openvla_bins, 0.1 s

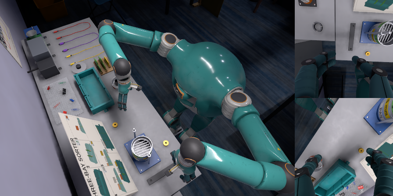R -106 -1 991, -1 54 84, -25 81 -52, 112, tips 0 -65 145, 12 64 147, -12 64 147. L 129 279 758, -1 54 84, -51 -72 46, 40, tips 0 29 146, 12 -28 147, -12 -28 147. Base. Camera 1007, 0 -54 -84

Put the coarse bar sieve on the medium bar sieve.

122 117 143 128 128 128 226 128 128 128 128 128 128 128 128 128 128 128 128 128 128 128 81 128 128 128 128 128 128 128 128 128 128 128 128
